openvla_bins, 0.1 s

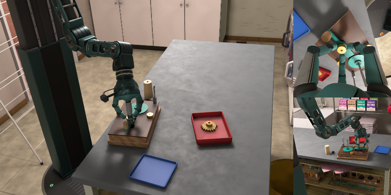R -62 70 1147, 7 85 53, -14 -51 85, 32, tips 0 -24 152, 21 12 152, -21 12 152. Base. Camera 747, -7 -85 -52

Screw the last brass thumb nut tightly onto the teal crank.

128 128 128 126 109 117 56 128 128 128 128 128 128 128 128 128 128 128 128
